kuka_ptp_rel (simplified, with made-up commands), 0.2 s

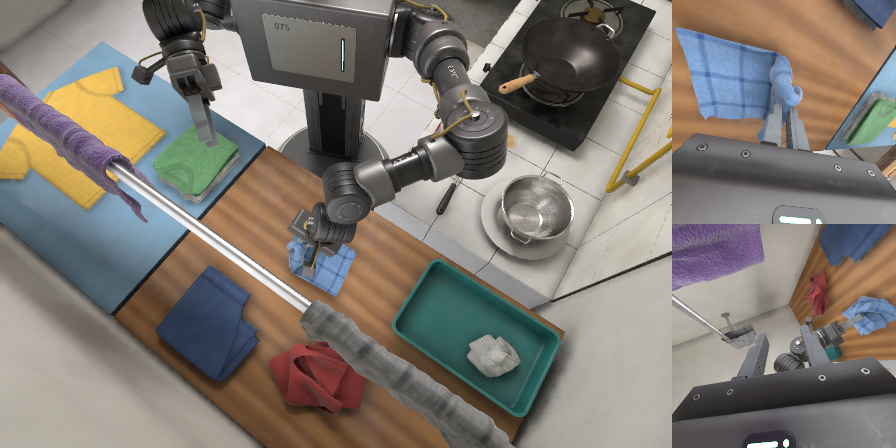R joints 153 30 -111 132 -47 -16 80, 502 -80 1173, 79 44 -42, -37 -20 -91, 45. L joints 110 20 -110 91 -57 30 -28, 549 78 873, -10 -35 -93, -26 -89 37, 8. Torso joints 578. Base. Camera 841 224 1751, -37 -9 -93, -22 98 -1

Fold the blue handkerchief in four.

R: PTP_REL {A1 0.04, A2 -0.05, A3 0.01, A4 0.01, A5 -0.02, A6 0.01, A7 0.06}
L: PTP_REL {A1 1.30, A2 -4.40, A3 -0.48, A4 -0.04, A5 -2.41, A6 -1.82, A7 2.35}
L: GRIP(4.2)
